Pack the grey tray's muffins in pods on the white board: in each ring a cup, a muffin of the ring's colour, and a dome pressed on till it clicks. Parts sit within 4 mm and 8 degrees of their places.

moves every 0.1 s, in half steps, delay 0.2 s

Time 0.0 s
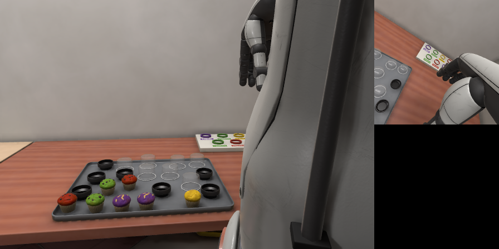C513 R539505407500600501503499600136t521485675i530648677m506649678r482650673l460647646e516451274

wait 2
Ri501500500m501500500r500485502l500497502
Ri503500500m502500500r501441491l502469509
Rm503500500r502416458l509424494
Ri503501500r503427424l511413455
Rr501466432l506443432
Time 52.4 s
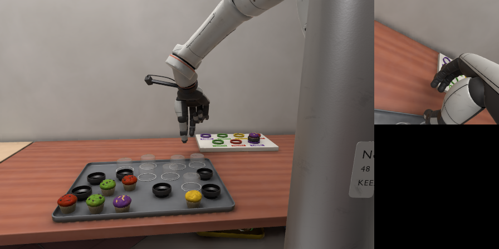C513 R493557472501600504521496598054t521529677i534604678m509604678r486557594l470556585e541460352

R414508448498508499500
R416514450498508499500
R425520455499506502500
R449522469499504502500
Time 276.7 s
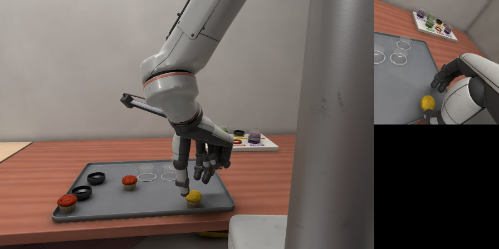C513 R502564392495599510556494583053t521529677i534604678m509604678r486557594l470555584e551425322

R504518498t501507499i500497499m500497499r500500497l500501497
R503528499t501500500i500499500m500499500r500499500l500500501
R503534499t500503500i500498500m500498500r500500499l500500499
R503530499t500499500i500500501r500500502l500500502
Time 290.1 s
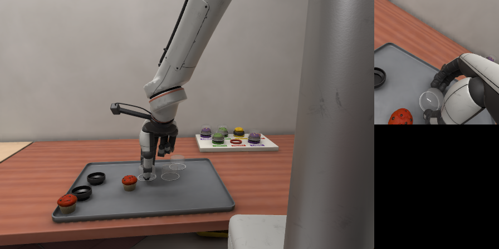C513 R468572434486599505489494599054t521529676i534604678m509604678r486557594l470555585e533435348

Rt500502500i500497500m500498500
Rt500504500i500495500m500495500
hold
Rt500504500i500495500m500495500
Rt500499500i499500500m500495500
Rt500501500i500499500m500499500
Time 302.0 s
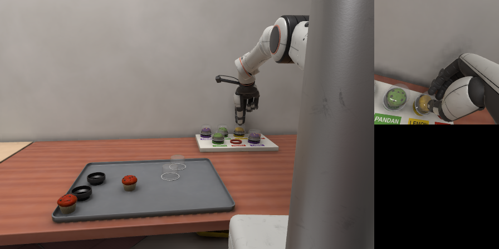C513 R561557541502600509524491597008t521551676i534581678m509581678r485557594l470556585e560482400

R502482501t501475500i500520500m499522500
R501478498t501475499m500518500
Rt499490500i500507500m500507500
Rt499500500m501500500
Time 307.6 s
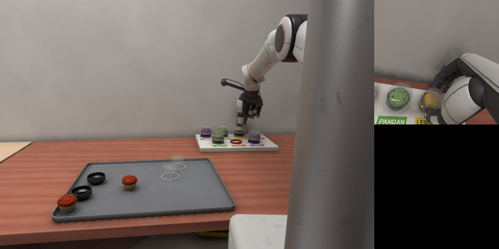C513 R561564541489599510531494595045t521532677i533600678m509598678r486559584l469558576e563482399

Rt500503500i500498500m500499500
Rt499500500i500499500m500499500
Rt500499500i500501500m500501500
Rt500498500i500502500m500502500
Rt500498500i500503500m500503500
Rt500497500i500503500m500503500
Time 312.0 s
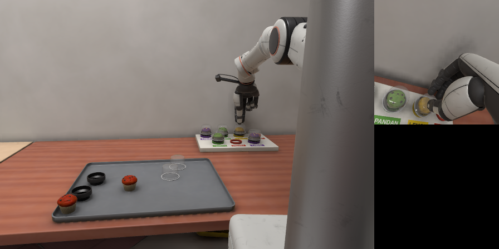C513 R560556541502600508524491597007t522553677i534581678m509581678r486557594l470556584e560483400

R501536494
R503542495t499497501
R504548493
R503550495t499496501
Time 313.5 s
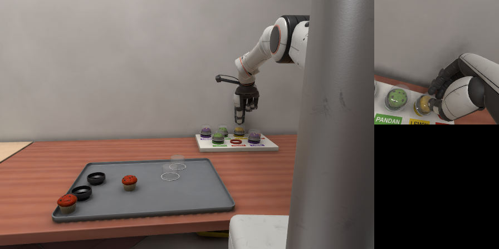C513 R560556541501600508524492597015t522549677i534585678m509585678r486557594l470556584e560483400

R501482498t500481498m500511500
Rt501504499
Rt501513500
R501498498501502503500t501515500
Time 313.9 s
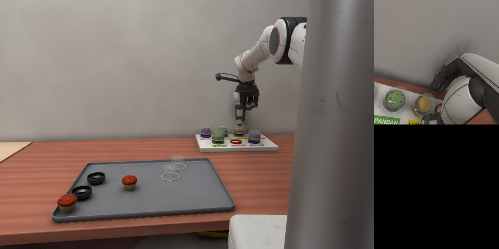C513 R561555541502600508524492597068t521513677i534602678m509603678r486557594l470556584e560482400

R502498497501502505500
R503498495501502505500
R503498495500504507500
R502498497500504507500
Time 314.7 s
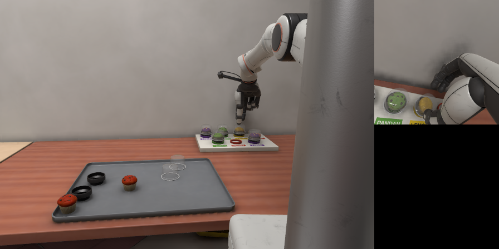C513 R560555541494599509527493596053t522529677i534603678m509604678r486557594l470556584e562480399

R502498497501502505500
R502498497501502505500
hold
R500500496499500502500
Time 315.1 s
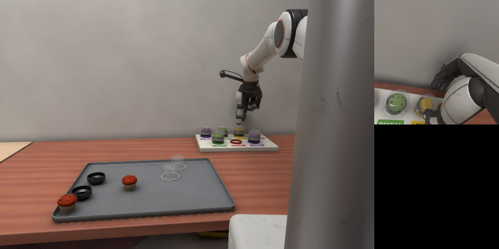C513 R561555541490599510530493595053t522529677i534603678m509604678r486557594l470556584e562479398

R500500496
hold
hold
R500508500
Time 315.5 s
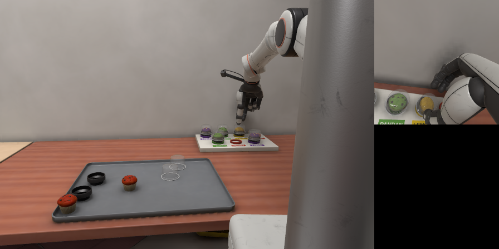C513 R561555540489599510530494595053t522529677i534603678m509604678r486557594l470556584e563479398

R502520501
R502532501
R501534498
R501530498
R501518498
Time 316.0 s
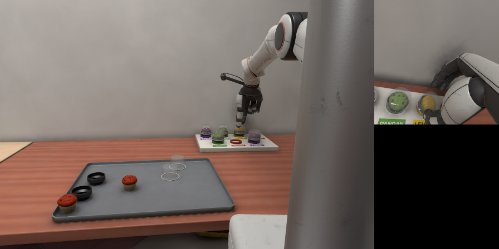C513 R561560541489599510530494595053t522529677i534603678m509604678r486557594l470556584e563482399

R501506498
hold
hold
hold
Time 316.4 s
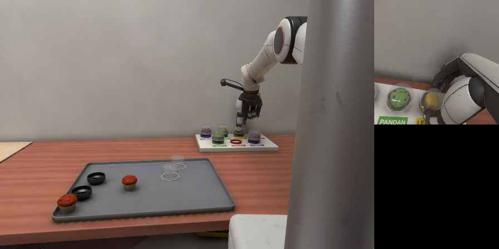C513 R561564541489599510530494595053t522529677i534603678m509604678r486557594l470556584e563483400

Rt499504500i500494500m500495500
hold
Rt500504500i500494500m500495500
Rt500499500i499500500m500495500
Rm500499500
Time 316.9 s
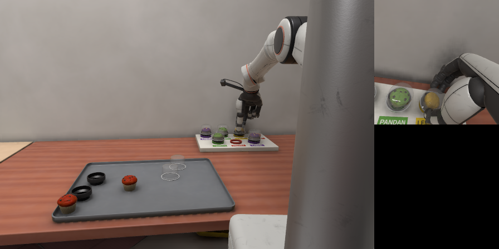C513 R561564541489599510530494595047t521531677i534599678m509599678r486557594l470556584e563483400

Rt501506499i499497499m500499499r500500499l500500499
Rt501509499i500495499m500499499r500500496l501500496
Ri500496499
R499494497t500506499r500500496l501501496
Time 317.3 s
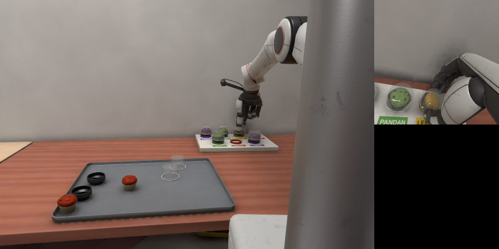C513 R561564541489599510530494595046t521531677i533599678m509599678r486557592l470556583e563483400

R499488497r500500496l500501496
R501488498r500500496
R502492497
R502496497r499501497l500501498
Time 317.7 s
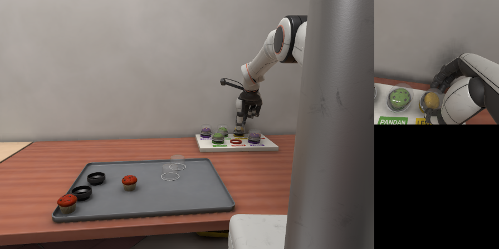C513 R560563541489599510530494595046t521531677i534599678m509599678r486557587l470557578e563482400

hold
hold
Rr500502499
R501502498
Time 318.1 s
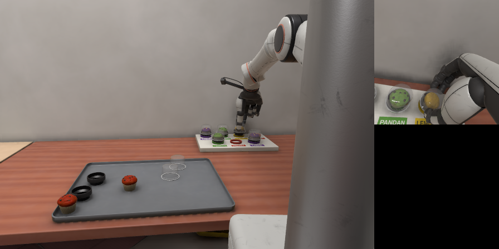C513 R561562541489599510530494595046t521531677i534599678m509599678r486558584l469558576e563482399

R501506498
R501508498
hold
hold
hold
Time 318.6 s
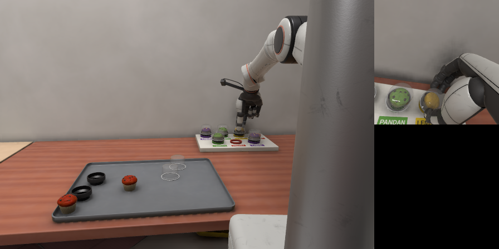C513 R561564541489599510530494595046t521531677i534599678m509599678r486559584l469558576e563482400

Rt501504499
Rt500501500i500499500m500499500
Rt500499500i500501500m500501500
Rt500499500i500502500m500502500
Rt500498500i500502500m500503500
Rt500498500i500503500m500503500
Rt500497500i500504500m500504500r500500501
Rt500499500r500499503l500499502
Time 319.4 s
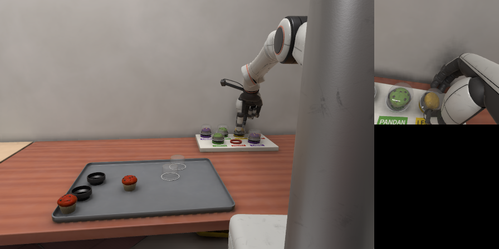C513 R561564541489599510530494595051t521529677i534601678m509601678r486559584l469558576e563482400

Rr500501505l500500504
Rr500501505l500501504
R501496498r500501504l500500504
R501482498r500500503
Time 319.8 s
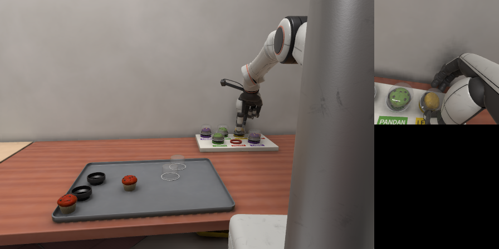C513 R561564541489599510530494595055t521528677i534604678m509604678r486560589l469558580e563482400

R498464496r500499502
R488442486r500499502l501499502
R473432472500498500500
R448442450500494500500r500499502
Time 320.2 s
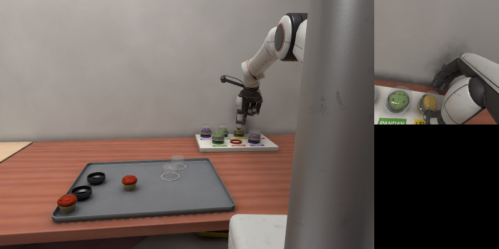C513 R560557540489599510530494595055t521528677i534604678m509604678r486559591l469557582e562478398

R430468434500492500500l501499501
R422490428500490500500r500499501l501499501
R420500427497490501500r500499501
R420504424497490501500
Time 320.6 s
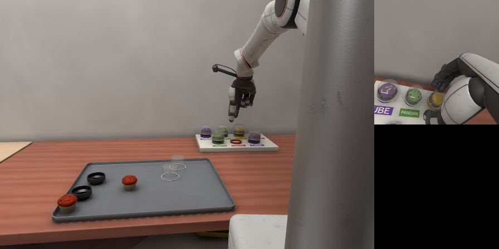C513 R546549527488599511525492597055t521528677i534604678m509604678r486558593l470556584e557461388

R422504425497492501500
R422506425497492501500
R420506427497490501500
R419506426497490501500
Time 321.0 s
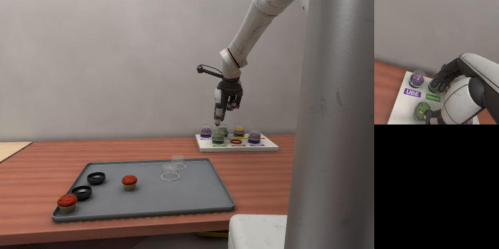C513 R528550511487599510519493598055t521528677i534604678m509604678r486557594l470555584e552450377

R420506427498492499500
R420506427498492499500
R420506427499490502500
R420506427499490502500
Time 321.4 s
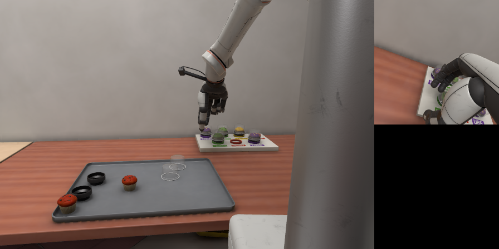C513 R508552493487599509511492599055t521528677i534604678m509604678r486557594l470555584e546443368

R420506427497490501500
R420506427497490501500
R422506425497490501500
R422506425497492501500
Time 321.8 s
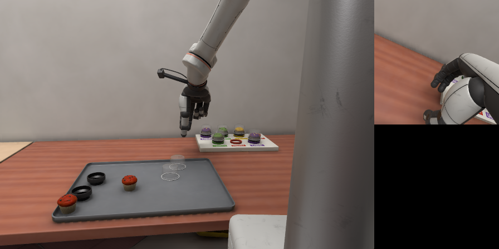C513 R492553479487599508505493600055t521528677i534604678m509604678r486557594l470555584e542439361

R420506427499492502500
R422506428499490502500
R422506428499490502500
R422506425500490500500
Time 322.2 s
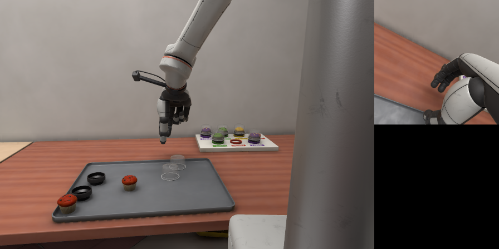C513 R474555463486599507498493600055t521528677i534604678m509604678r486557594l470555584e537437354

R422506425498490499500
R420504427497490501500
R420506427499492502500
R422508428499492502500
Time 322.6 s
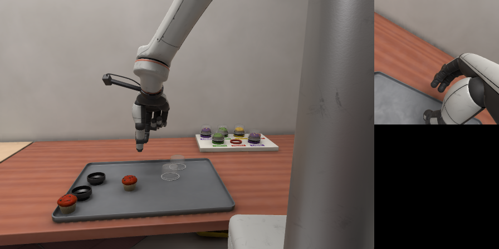C513 R456556447486599506491493599055t521528677i534604678m509604678r486557594l470555584e532437349

R422510428497490501500
R426514432497490501500
R435520438499492502500
R456522457499494502500
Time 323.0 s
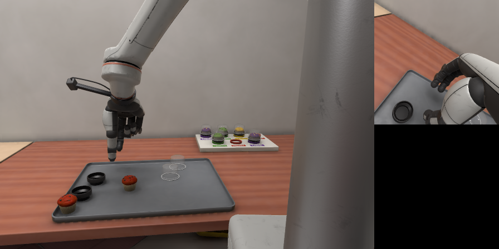C513 R439559431486599504485494599055t521528677i534604678m509604678r486557594l470555584e525438345

R477522477
R492512490499498502500
hold
hold
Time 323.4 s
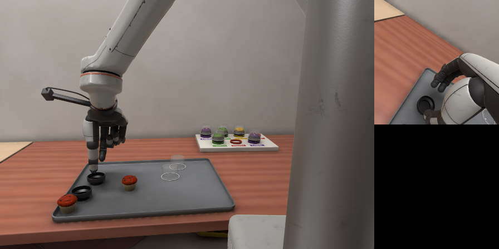C513 R432564425486599504482494598055t521528677i534604678m509604678r486557594l470555584e521440345

hold
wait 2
R502498501
hold
hold
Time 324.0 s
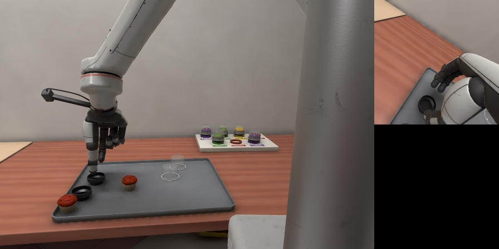C513 R432563425485599503482494598055t521528677i534604678m509604678r486557594l470555584e521440345

R503498499
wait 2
R504510498
R504524498
R502538497
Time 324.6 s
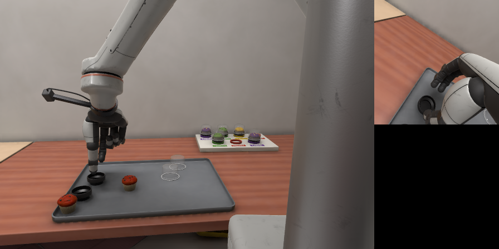C513 R432564425485599503482494598055t521528677i534604678m509604678r486557594l470555584e521440345

R501540498
R504534498
R503520499
R501510498
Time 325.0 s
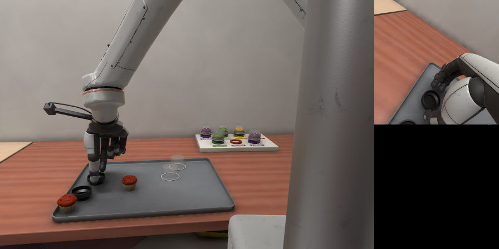C513 R432573425485599503482494598055t521528677i534604678m509604678r486557594l470555584e517444347

hold
hold
R503496499
hold
hold
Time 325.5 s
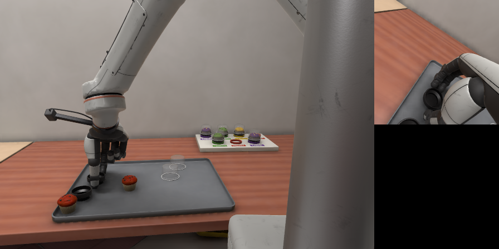C513 R432574425485599503482494598055t521528677i534604678m509604678r486557594l470555584e516444348

Rt501506500i500495500m500495500
hold
Ri500495500m500495500
Rt500500499i500499500m500495500
Rt500499500m500495500
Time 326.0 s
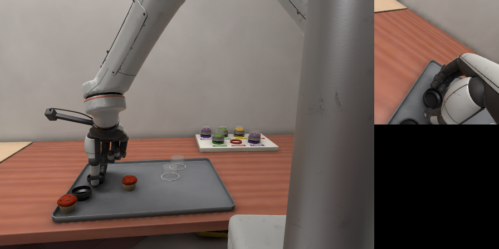C513 R432574425485599503482494598046t521532677i534600678m509600678r486557594l470555584e517444348

Rt500501500i500499500m500499500
Rt500507499i500497499m500500499r500500498l500500499
Rt500510498i500496499m500500499r500500496l501500496
R501490498t500508499m500498499r500500496
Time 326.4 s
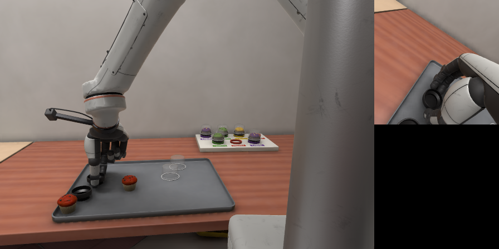C513 R432574425485599503482494598046t521532677i534600678m509598678r486557594l470555584e517444348

R501476498m500497499r500500496l501501496
R512456507500502500500m500496499r500500496l501501496
R533442522500504500500t501506499r500500496
R555442540500506500500r500501496l500501497
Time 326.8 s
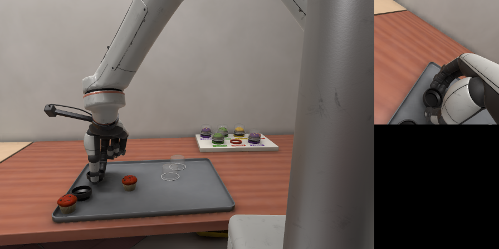C513 R433569425485599504483494598044t521533677i534599678m509598678r486557588l470556579e519442346

R573458553500508500500r499501496l500501497
R584474562500508500500
R585484565500508500500r499501497l500501498
R586488566500510500500
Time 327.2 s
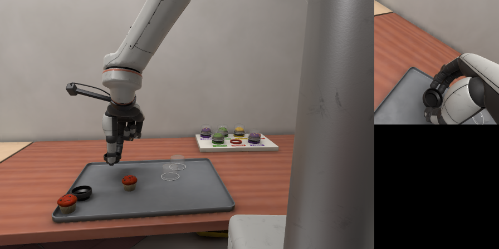C513 R448560437485599504488494599044t521533677i534599678m509598678r486558584l470557575e528437347

R586492563501510498500
R587490564501510498500r500502499
R586490566501510498500
R585490565500510500500
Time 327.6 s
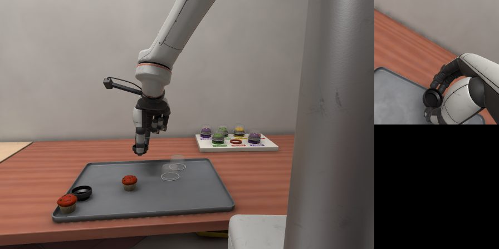C513 R466558451486599505495494600044t521533677i534599678m509598678r486559582l469558574e535436350

R586490563502510501500
R587488564503510499500
R585488565501510498500
R585490565501510498500
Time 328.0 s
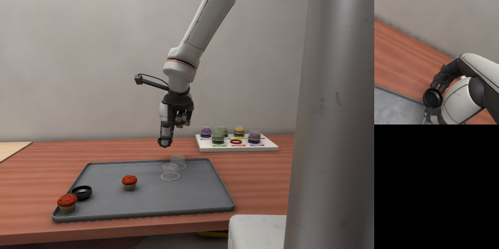C513 R485556466486599506502494600044t521533677i534599678m509598678r486560582l469558574e541437355

R587492564501510498500
R587490564503510499500
R585488565502510501500
R586488566500510500500
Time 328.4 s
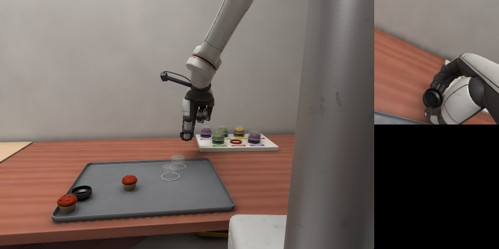C513 R504555481487599507509494599044t521533677i534599678m509598678r486560582l469558574e546439361

R586488563501508498500
R587488564503510499500
R587488564503510499500
R586490563503510499500
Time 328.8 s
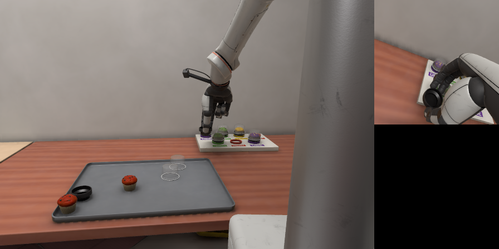C513 R522553496487599508516495599044t521533677i534599678m509598678r486560582l469558574e551443369

R586490566503510499500
R585490565503510499500
R587490564501510498500
R587490564501510498500
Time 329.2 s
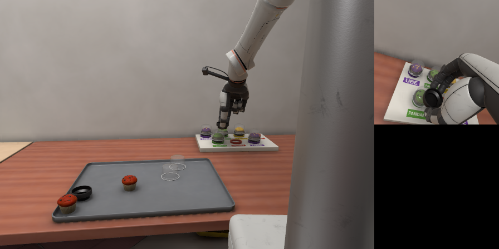C513 R543551512487599509523494597044t521533677i534599678m509598678r486560582l469558574e556449377

R585490565503510499500
R585490565503510499500
R585494565503510499500
R583500564503510499500
